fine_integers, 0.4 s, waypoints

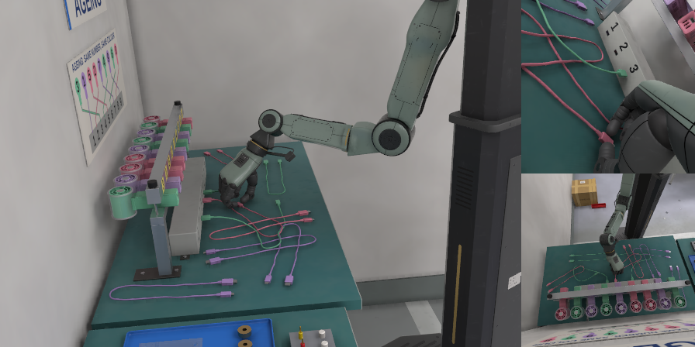R 471 380 2, 24 3 -97, -12 99 0, 4, tips 22 39 129, 24 72 131, 8 52 89, -13 49 80. Base. Camera -868 1088 713, 80 -47 -38, -53 -84 -7
47101,38030,198,-1734,28895,157,365,2230,3948,12881,2408,7218,13063,751,5227,8919,-1345,4851,7970,0,0,0

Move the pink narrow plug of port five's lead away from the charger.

47106,38029,193,-1590,28824,199,31,2220,3967,12875,2462,6784,13090,742,5236,8938,-1345,4851,7981,10,0,-4
